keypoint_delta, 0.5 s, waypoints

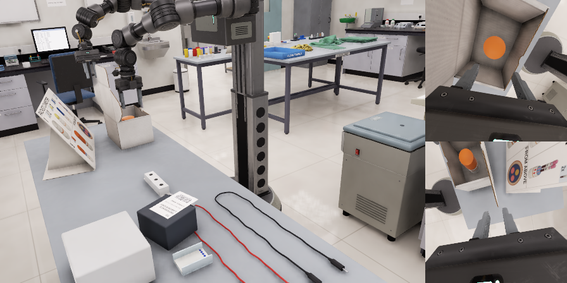R -613 293 1636, 13 96 -27, -86 -3 -51, 28. L -395 402 1465, -3 100 2, 78 1 63, 73. Base. Camera 580, -2 38 92, 100 6 0

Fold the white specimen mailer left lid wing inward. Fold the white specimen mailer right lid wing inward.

R500500499500500501500500501 L573425400482497522476495531 B500500500
